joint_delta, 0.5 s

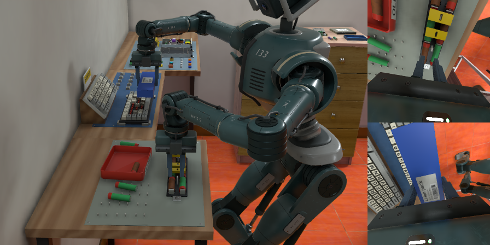R joints 100 70 -95 106 -85 93 -44, 428 -352 131, 0 0 -100, -98 18 0, 58. L joints 81 55 -86 116 84 -90 -39, 404 218 59, 0 1 -100, -98 18 0, 21. Torso joints 329. Base. Camera 581 1320 711, -16 -90 -41, -99 17 1

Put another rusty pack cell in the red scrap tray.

R500500500500500500500490 L469480486465466529487500 B500500500
